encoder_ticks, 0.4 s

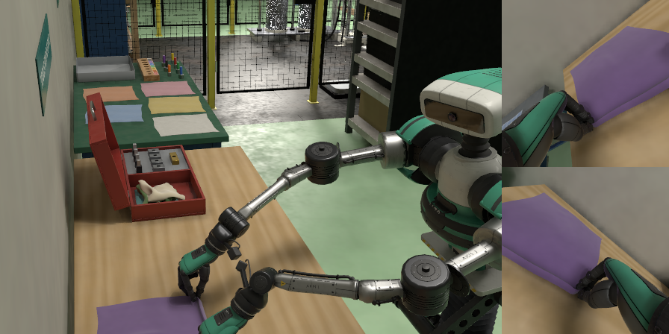R joints 91 14 -100 45 -114 48 -133, 729 -109 15, 0 0 -100, 100 -4 0, 0, tips 15 40 125, 26 50 126, 7 50 125, -10 43 56, -22 42 51. L joints 81 18 -79 50 50 -55 44, 725 127 16, 0 -1 -100, -100 -6 0, 0, tips 16 -41 125, 24 -50 126, 6 -47 123, -10 -43 56, -22 -42 51. Torso joints 230. Base. Camera 941 1148 951, -25 -88 -41, -97 26 2
3082,2204,907,2563,754,2594,537,0,15,40,125,26,50,126,7,50,125,-10,43,56,-22,42,51,2975,2251,1151,2616,2614,1424,2550,0,16,-41,125,24,-50,126,6,-47,123,-10,-43,56,-22,-42,51,230,0,0,2048

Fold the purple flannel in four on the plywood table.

3139,2282,905,2720,740,2655,593,0,19,75,108,19,34,118,5,36,116,-10,43,56,-21,42,51,2996,2321,1167,2753,2614,1350,2574,0,19,-74,109,18,-34,118,5,-36,117,-10,-44,55,-22,-42,51,230,0,0,2048
